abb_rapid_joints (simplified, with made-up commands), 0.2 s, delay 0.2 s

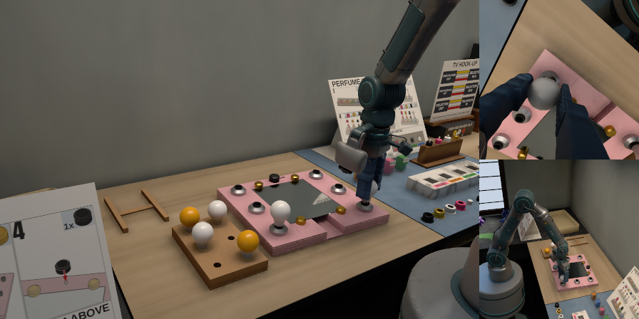R joints 9 22 129 -1 29 -32, 431 -66 81, -1 -1 -100, -40 91 0, 41. Torso joints 114. Base. Camera -196 572 514, 83 -40 -39, -42 -91 4
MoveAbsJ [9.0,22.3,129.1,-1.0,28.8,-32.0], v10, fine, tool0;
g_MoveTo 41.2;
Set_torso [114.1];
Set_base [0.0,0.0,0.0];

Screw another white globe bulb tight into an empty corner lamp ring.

MoveAbsJ [9.1,24.1,125.7,0.5,30.2,23.7], v80, fine, tool0;
g_MoveTo 31.5;
Set_base [-0.1,0.0,0.0];
